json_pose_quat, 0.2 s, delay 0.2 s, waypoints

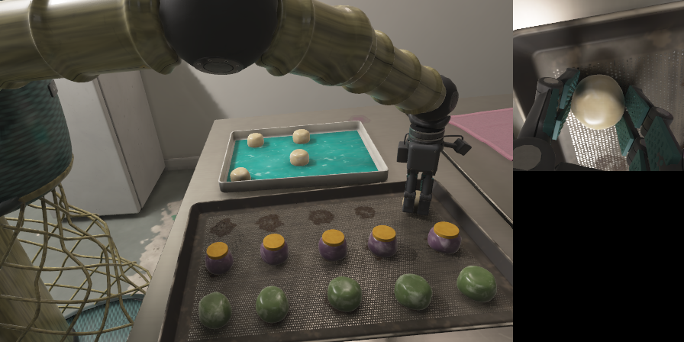R 904 -394 28, 0 0 -100, -68 -73 0, 53. Base. Camera 408 -894 496, 23 84 -49, 94 -32 -11
{"arm": {"position": [0.904, -0.394, 0.028], "rotation": [0.000, -0.930, 0.367, 0.000], "gripper": 0.053}, "base": [0.000, 0.000, 0.000]}

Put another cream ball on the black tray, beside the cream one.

{"arm": {"position": [0.903, -0.394, 0.029], "rotation": [0.002, -0.929, 0.369, -0.001], "gripper": 0.064}}
